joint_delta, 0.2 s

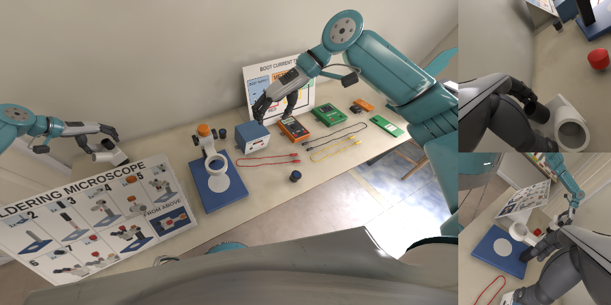R joints 73 50 -54 99 106 -85 -47, 456 -196 290, 0 0 -100, -5 100 0, 61, tips 15 9 124, 21 85 125, 4 85 125. L joints 63 51 -55 55 101 -63 -60, 573 405 131, 0 0 -100, -65 76 0, 73, tips 15 -3 124, 21 -91 126, 4 -91 125. Torso joints 324. Base. Camera 134 -12 608, 56 -9 -82, -16 -99 0

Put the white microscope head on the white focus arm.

R500500500500500500500501t500499500i500500500m500500500 L480484506473502516473499t500500500i500501500m500500500 B500500500
